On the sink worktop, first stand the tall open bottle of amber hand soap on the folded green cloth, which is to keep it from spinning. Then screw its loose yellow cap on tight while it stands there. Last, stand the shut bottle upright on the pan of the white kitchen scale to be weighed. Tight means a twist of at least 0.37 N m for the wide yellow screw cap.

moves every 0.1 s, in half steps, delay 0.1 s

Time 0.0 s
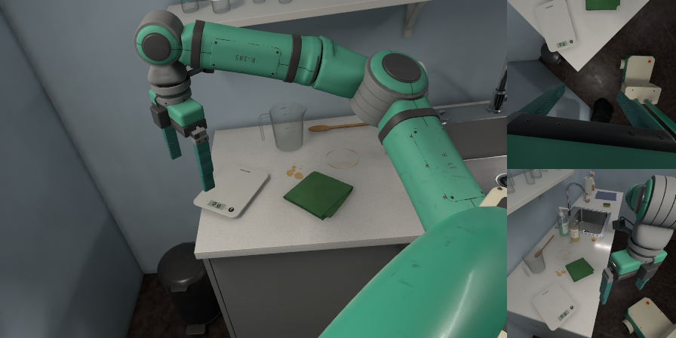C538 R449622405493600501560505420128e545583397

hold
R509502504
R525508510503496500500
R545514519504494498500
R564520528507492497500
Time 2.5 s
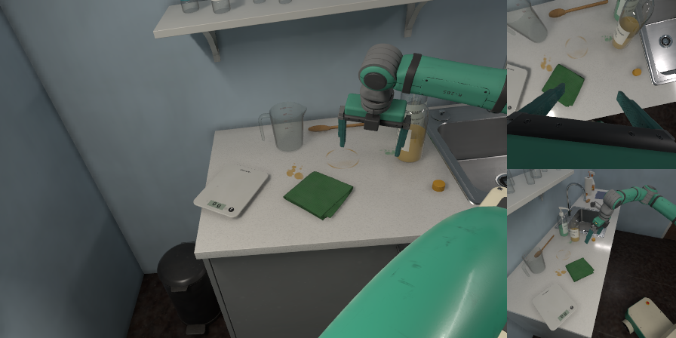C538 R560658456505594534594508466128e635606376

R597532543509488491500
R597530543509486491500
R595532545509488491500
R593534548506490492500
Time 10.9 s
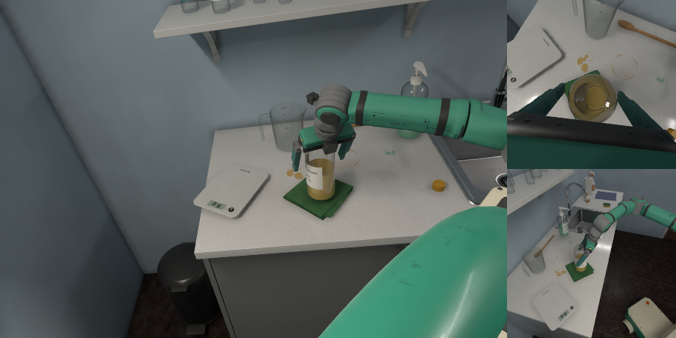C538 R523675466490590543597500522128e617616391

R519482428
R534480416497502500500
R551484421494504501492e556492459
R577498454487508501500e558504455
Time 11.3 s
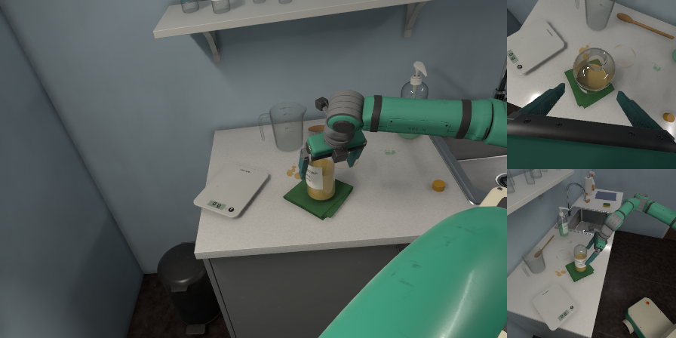C538 R529671450490590543598500521128e628613383

R598512493482512502494e553512456
R607518514480514503500e546514459
R607520519482514502494e538512463
R605520520481516499500e531510470
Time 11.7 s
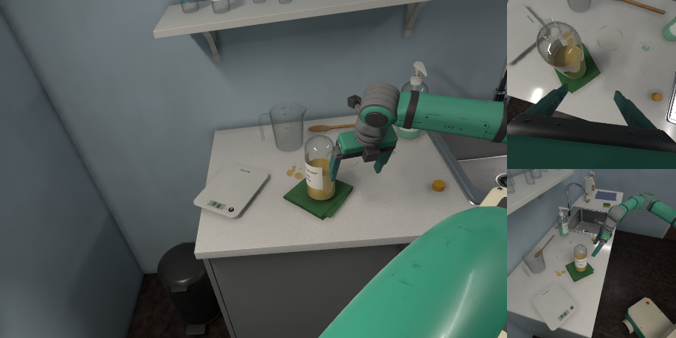C538 R550673449492594533599504512108e639616374

R605520520481516499493
R605520520483514500500
R605520520484514498494
R605520520482516497500
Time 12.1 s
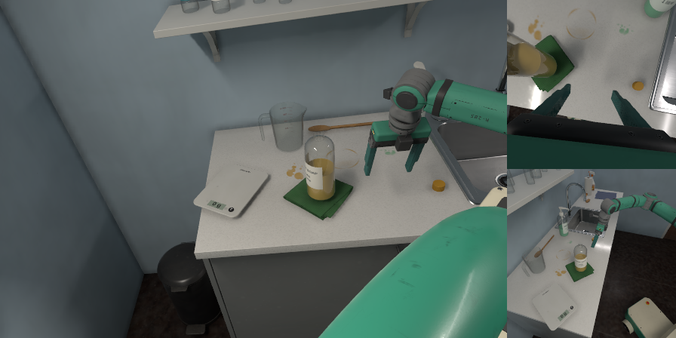C538 R573678453495598520600505500095e644618369

R605518520482516497494
R607520521485516497500
R604524519485516497494
R591534517486514495500
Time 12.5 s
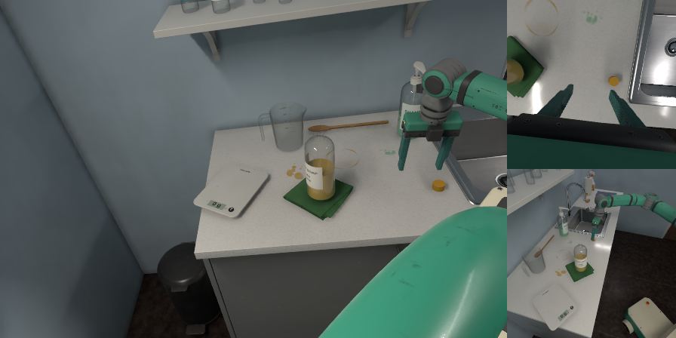C538 R597682458498600507599503488083e644618368

R571546513488510496500
R542548510494506498500
R518542505
R503530502
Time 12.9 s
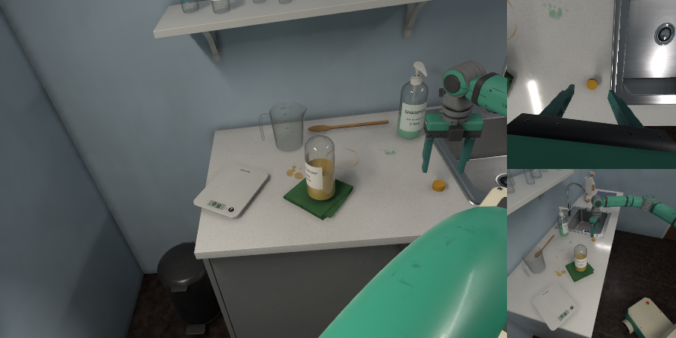C538 R610692461499600500598501481083e643623370

R500516500501500498497
hold
hold
R500500500
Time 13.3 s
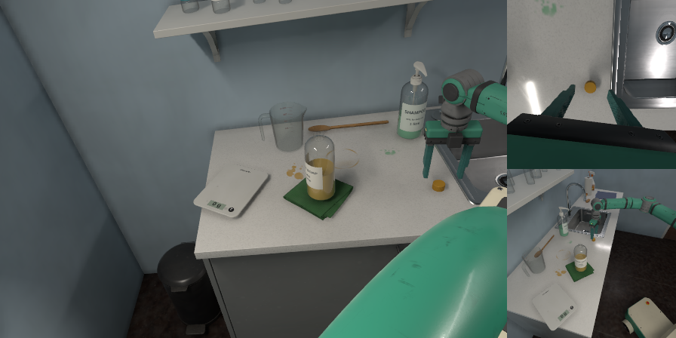C538 R610695461500600500598500481080e643624369

R500500500500500500486
hold
hold
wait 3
R497514500500500500496
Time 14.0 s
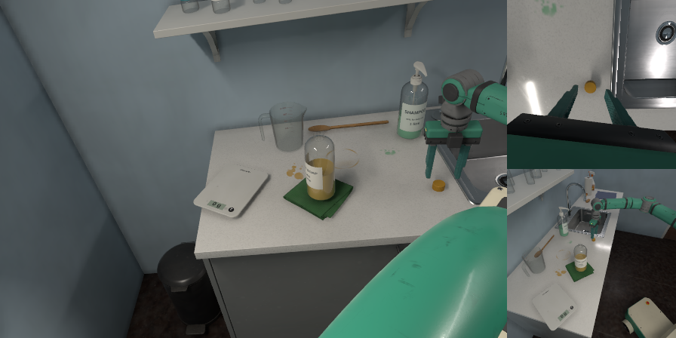C538 R610695461500600500598500481066e643624369

R497532500500500500484
R497544500
R497544500500500500496e496530502
R499532502e497524500
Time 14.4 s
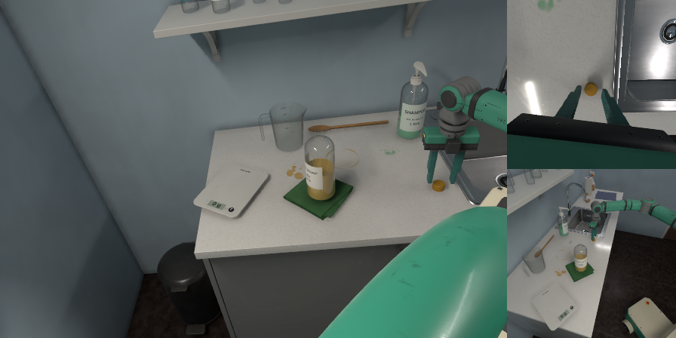C538 R610702461500600500598500481046e643629370

R500518500
R500506500
hold
R500500500500500500460
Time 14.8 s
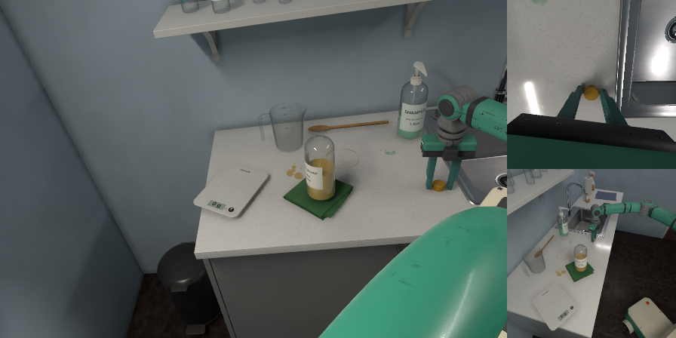C538 R609706461500600500598500481046e643630370

R500500500500500500460
R500500500500500500490
R500500500500500500490
R500500500500500500490
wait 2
R493486500500498500500
R482468502500496500500
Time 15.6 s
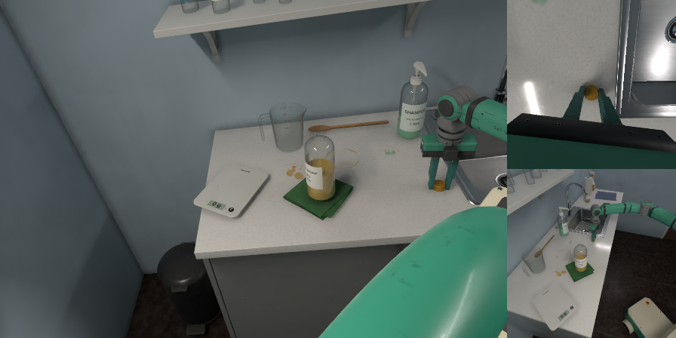C538 R609706461500600500598500481033e643630370

R467448501500494500500
R456432501500490500500
R444422503500486500500
R433418504497484500500
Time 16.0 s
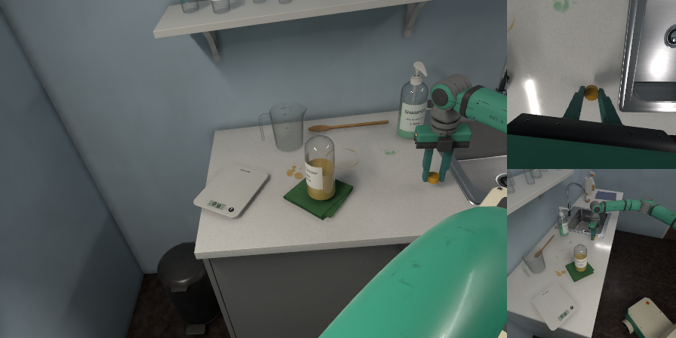C538 R601693461500600501599500488033e640622373

R426418504499484502500
R423422505500482500500
R421424505500480500500
R418426506500480500500
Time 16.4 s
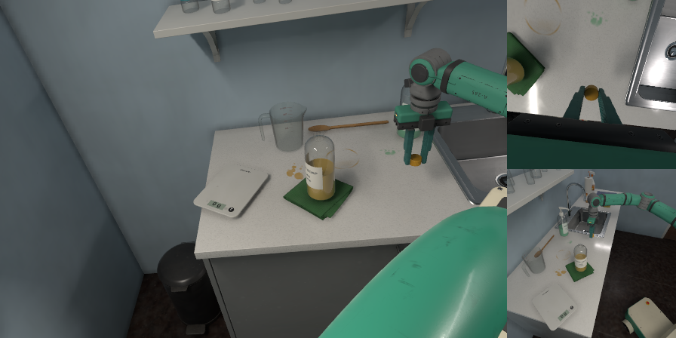C538 R585675462500600500600500501033e632612379

R420426502499482502500
R419428504499480502500
R419426504500480500500
R419426504500480500500
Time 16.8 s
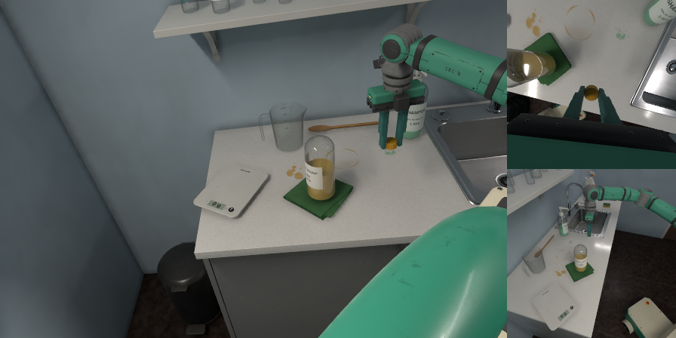C538 R567659463500600500599500516033e621603386

R418428506500480500500
R415432506500480500500
R409444504500480500500
R403460505500480500500
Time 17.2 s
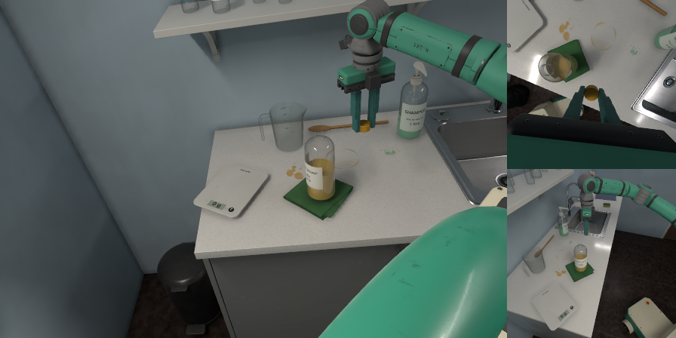C538 R548643464500600500595500531033e606595392

R401480506500480500500
R406496505502482501500
R429516504502488501500
R457528502500494500500
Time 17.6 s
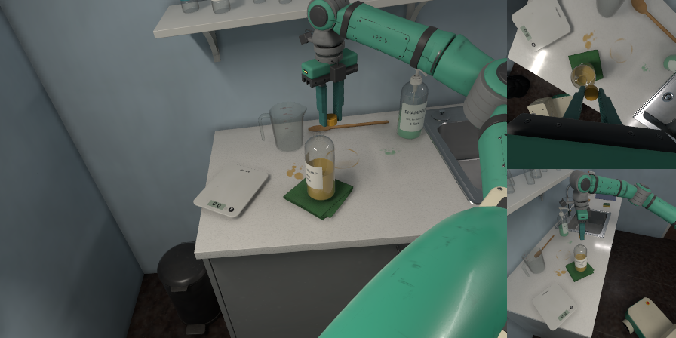C538 R527640464500600500590500544033e591594398

R482524502
R494516501502498501500
R500510500
R503504500500500500500
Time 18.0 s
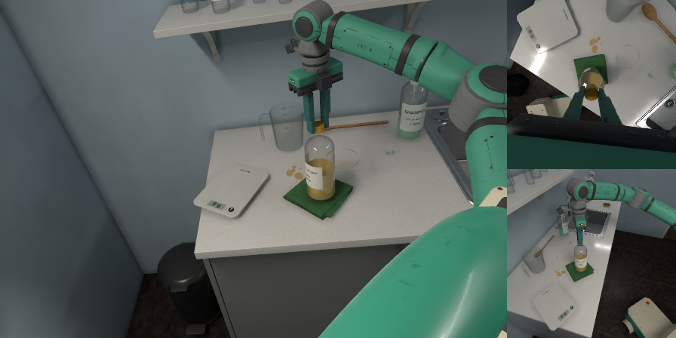C538 R523645465500600500589500546033e591596399

R502502501
hold
hold
hold
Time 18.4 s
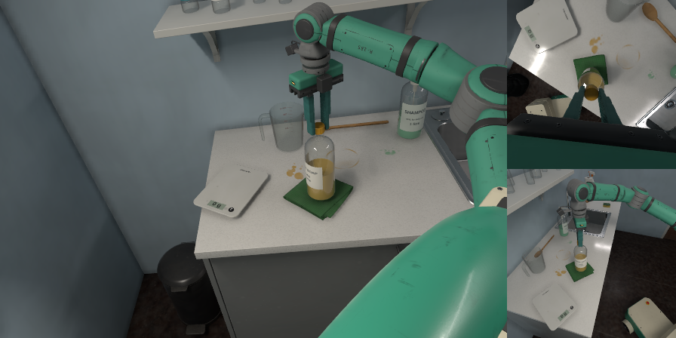C538 R523646465500600500589500546033e591596399

R501502498
R502504497
R502508497
R501508498
R500510500
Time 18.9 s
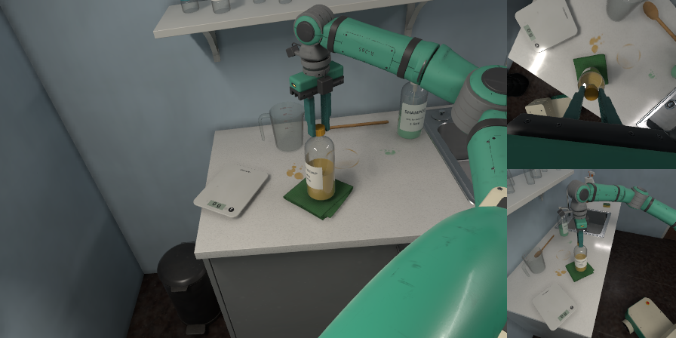C538 R523647464500600500589500546033e591597399

R500510500
R500500500
hold
hold
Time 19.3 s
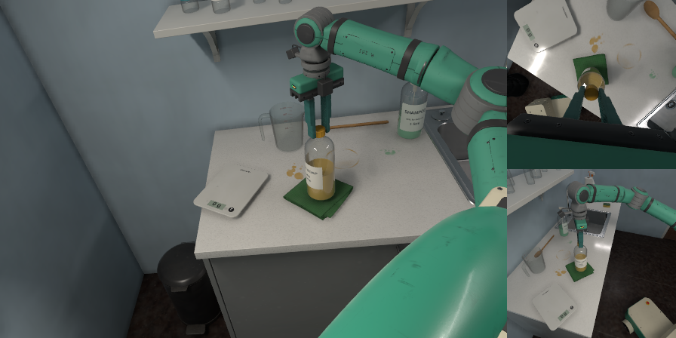C538 R523647464500600500589500546033e592597399

hold
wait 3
R502500501500504500500
R502502501500510500500
R502502501500514500500
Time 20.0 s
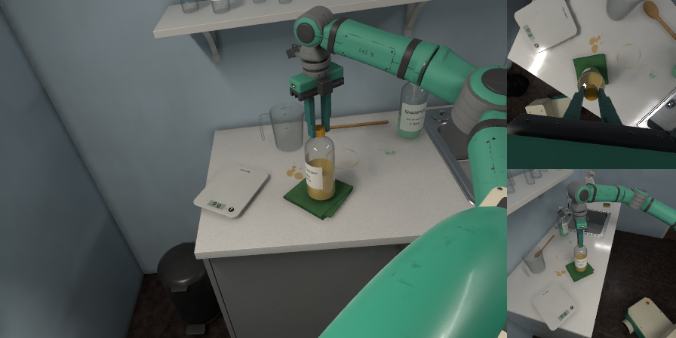C538 R523647464500600500590500544033e592597399

R499500502500516500500
R497500500500516500500
R498500499500516500500
R498500499500516500500
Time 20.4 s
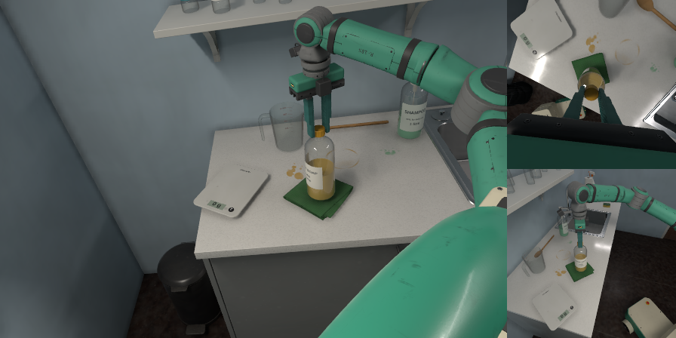C538 R523648464500600500594500533033e591597399

R500500497500516500500
R502500497500516500500
R504500498500516500500
R503500500500514500500
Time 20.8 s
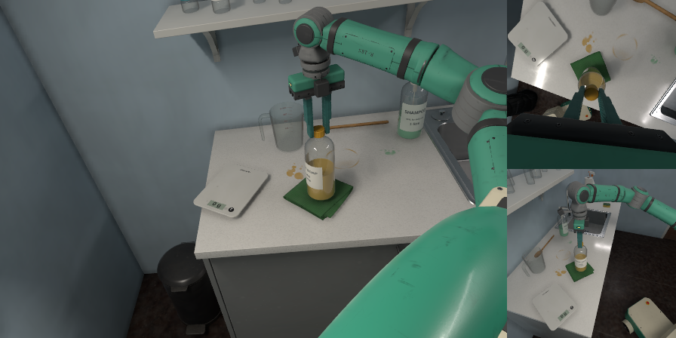C538 R523648464500600500598500521033e592596398

R502500501500514500500
R502500501500512500500
R500502500
R499506502
